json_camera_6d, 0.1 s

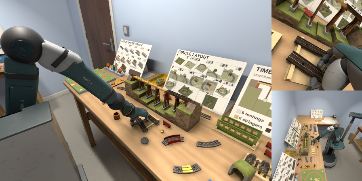R 24 179 792, 3 81 59, 93 -23 27, 17, tips 17 25 106, 17 69 108, 6 44 74. Base. Camera 562, -7 -86 -51
{"arm": {"position": [0.024, 0.179, 0.792], "rotation": [-0.356, -0.539, 0.763, 0.934, -0.230, 0.273], "gripper": 0.017, "thumb": [0.017, 0.025, 0.106], "index": [0.017, 0.069, 0.108], "middle": [0.006, 0.044, 0.074]}, "base": [0.000, 0.000, 0.000]}

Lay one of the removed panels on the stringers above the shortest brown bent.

{"arm": {"position": [0.024, 0.180, 0.793], "rotation": [-0.356, -0.540, 0.763, 0.934, -0.230, 0.273], "gripper": 0.013, "thumb": [0.017, 0.026, 0.106], "index": [0.017, 0.064, 0.108], "middle": [0.006, 0.044, 0.074]}, "base": [0.000, 0.000, 0.000]}
